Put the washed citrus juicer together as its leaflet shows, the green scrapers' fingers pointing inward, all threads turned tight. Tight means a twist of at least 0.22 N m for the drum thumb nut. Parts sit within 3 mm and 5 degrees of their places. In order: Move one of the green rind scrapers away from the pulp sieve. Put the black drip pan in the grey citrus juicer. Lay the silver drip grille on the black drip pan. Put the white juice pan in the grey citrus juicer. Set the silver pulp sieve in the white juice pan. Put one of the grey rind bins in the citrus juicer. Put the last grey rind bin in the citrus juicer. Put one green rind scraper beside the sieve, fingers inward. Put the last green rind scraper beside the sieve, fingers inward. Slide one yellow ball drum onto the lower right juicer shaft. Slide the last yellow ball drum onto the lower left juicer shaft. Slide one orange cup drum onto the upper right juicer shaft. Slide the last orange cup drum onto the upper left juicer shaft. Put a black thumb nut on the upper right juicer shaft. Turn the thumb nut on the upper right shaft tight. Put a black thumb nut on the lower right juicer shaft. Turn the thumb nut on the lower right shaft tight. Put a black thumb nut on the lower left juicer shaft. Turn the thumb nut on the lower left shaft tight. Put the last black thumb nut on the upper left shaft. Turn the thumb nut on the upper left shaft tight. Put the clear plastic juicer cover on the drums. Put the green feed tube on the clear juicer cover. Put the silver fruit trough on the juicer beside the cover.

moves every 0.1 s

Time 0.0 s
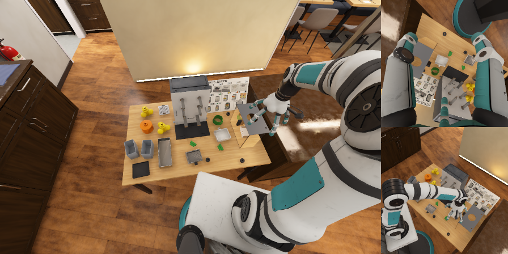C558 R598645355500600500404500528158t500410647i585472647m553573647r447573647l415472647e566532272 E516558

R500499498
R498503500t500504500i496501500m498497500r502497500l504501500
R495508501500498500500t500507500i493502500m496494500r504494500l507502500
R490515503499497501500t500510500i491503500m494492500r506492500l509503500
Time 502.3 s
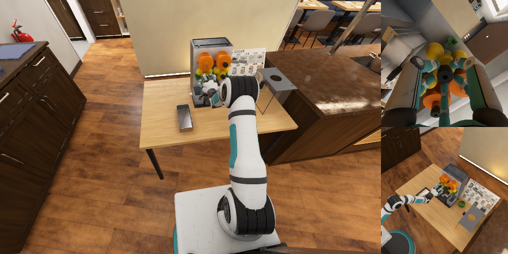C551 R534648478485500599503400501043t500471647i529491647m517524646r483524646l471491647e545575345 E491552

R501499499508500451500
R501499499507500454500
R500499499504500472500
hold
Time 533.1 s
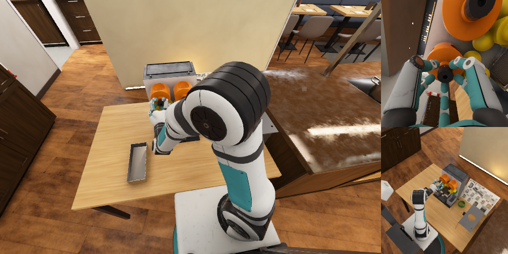C551 R467625388484500599455589493043t500470646i528491646m518524646r483524646l471491646e519538292 E491552

R501499499508500450500
R501499500508500450500
R501499500508500450500
R501499499508500451500
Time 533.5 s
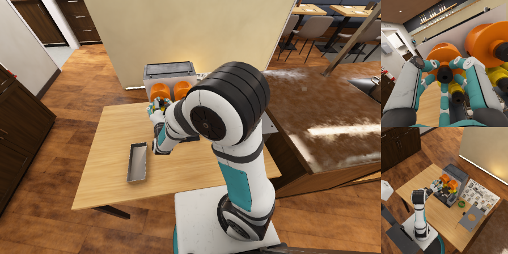C551 R467625388484500599530595505043t500470646i528491646m518524646r483524646l471491646e519538292 E491552

R501499499508500451500
R501499499508500450500
R501499499508500450500
R501499499508500450500
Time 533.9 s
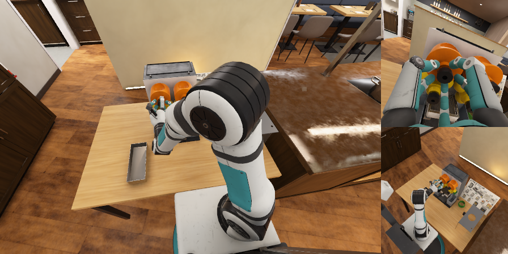C551 R467625388484500599588546514043t500470646i528491646m518524646r483524646l471491646e519538292 E491552

R502499500508500450500
R502499500508500450500
R501499499508500450500
R501499499508500450500
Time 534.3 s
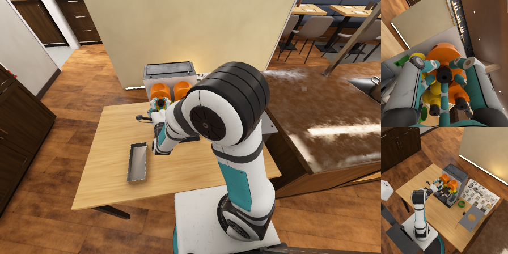C551 R467625388484500599597479515043t500470646i528491646m518524646r483524646l471491646e519538292 E491552

R501499499508500450500
R501499499508500450500
R501499499507500454500
R501499500504500472500
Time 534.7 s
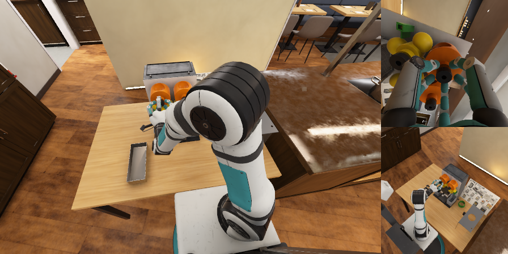C551 R467625388484500599552415508043t500470646i528491646m518524646r483524646l471491646e519538292 E491552

R501499500501500491500
hold
R502498499500500500500
hold
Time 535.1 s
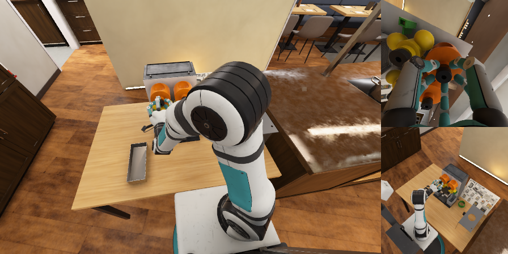C551 R467625388484500599549413508043t500470646i528491646m518524646r483524646l471491646e519538292 E491552

R501499499
Rt500501500i499500500m499499500r500499500l501500500
Rt500505500i496501500m497497500r502497500l504501500
hold
Rt500505500i496501500m497496500r502497500l505501500
Rt500504500i496501500m498496500r503497500l505502500
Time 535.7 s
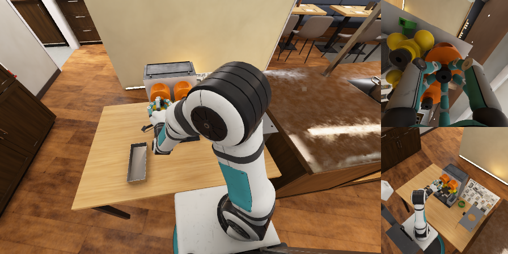C551 R467625388484500599549413508036t500475646i524492646m515521646r484521646l475492647e519538292 E491552

Ri497501500m498496500r502497500
Rt500503498i496501498m498497498r502497498l504502498
Rt500507496i491503495m494492495r506492495l510503494
R501499500500500504500t500510495i488504493m492490493r508489493l514504492
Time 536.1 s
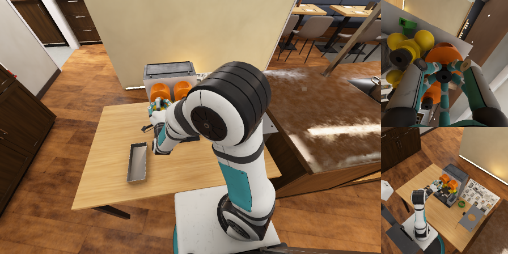C551 R467625388484500599549413508030t500477646i521493645m513518645r486519646l477493646e519538292 E491552

R501499499497500522500t500510495i488504494m493490494
R501498499494500541500t500510495i488504494m492490493r507488493l514504493
R501498499492500548500t500511494i487505493m491489492r508486492l516504492
R501499499492500550500t500513493i485505491m489487491r509484490l518505490
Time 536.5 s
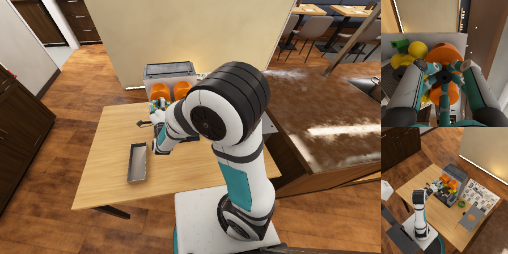C551 R467625388484500599585449514028t500478645i520493645m513517645r487519645l478493645e519538292 E491552

R501499499493500551500t500515492i482506489m488485489r511482488l521505488
R501499498492500550500t500516491i481506488m487484488r512481487l523506486
R501499498492500550500m487483488
R501499498492500550500r512480487
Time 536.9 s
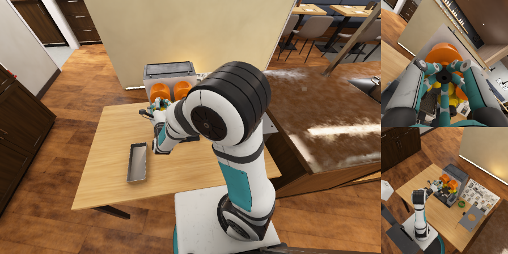C551 R467625388484500599598516515028t500478645i519494644m513517645r487519645l478493645e519538292 E491552

R501499498492500550500
R501499498492500551500i480506488
R500499498492500551500m486483487l523505486
R500499498493500550500
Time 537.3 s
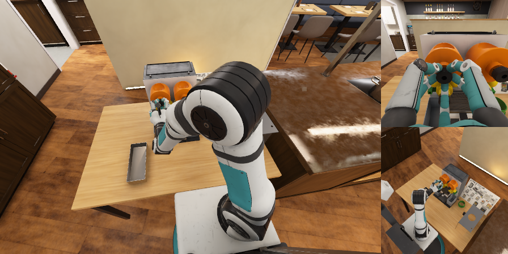C551 R467625388484500599558581509028t500479645i519494644m513517645r487519645l479494645e519538292 E491552

R500499498493500550500
R500499498492500550500
R500498498492500550500
R500498498492500551500
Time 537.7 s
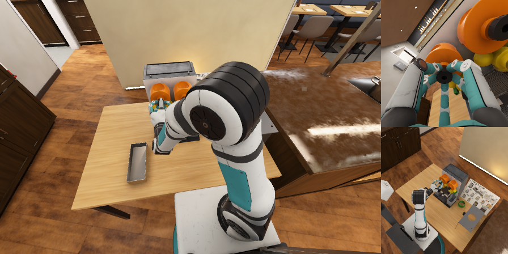C551 R467625388485500599476597496028t500478645i520494644m513517645r487519645l479493645e519538292 E491552

R500498498492500551500
R500498498493500550500
R500498498493500550500
R500498498492499550500
